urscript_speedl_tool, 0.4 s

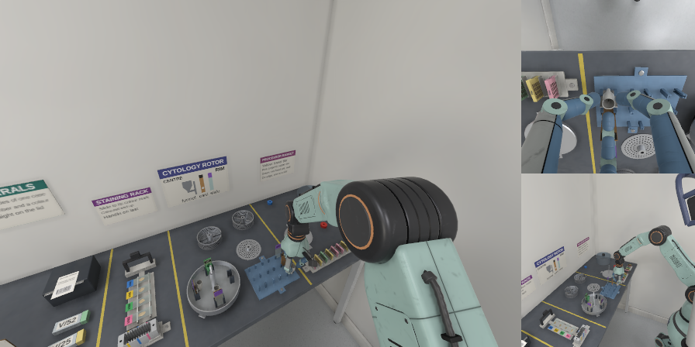R 117 647 463, 0 100 0, -100 0 4, 25, tips 0 -20 146, 18 10 146, -17 10 146. Base. Head -5 30. Camera 720, 0 49 87, 100 0 0

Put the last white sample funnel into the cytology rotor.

speedl(in_tool([0.002, -0.001, 0.021, 0.00, 0.00, 0.00]), a=5)
rq_move(210)
set_thumb([0.000, 0.000, 0.000])
set_index([0.000, 0.000, 0.000])
set_middle([0.000, 0.000, 0.000])
set_base([0.000, 0.000, 0.000])
set_head([0.00, 0.00])
